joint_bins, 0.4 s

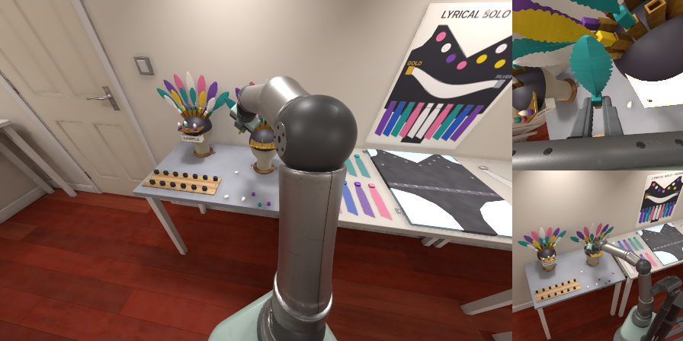R joints 26 13 14 93 -1 33 49, 646 -146 276, 65 -12 -75, -69 -51 -52, 12. Torso joints 331. Base. Head -27 40. Camera 8 112 612, 68 -35 -64, -45 -89 0

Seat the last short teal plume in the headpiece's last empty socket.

143 117 118 125 98 125 66 0 128 128 128 128 128 128
